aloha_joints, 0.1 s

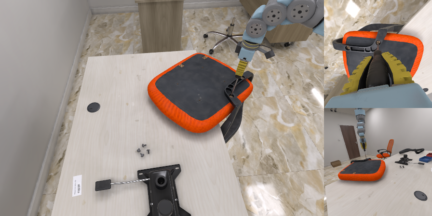R joints 6 22 0 9 0 -34 0, 795 -67 254, 0 0 -100, 10 100 0, 17. Torso joints 428. Base. Camera 839 695 854, 26 -57 -78, -92 -39 -2
[0.098, 0.381, -0.001, 0.155, -0.005, -0.587, -0.001, 0.19, 0.428, 0.000, 0.000, 0.000]

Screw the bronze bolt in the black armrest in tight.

[0.142, 0.379, -0.033, 0.157, -0.031, -0.588, -0.446, 0.05, 0.428, 0.000, 0.000, 0.000]
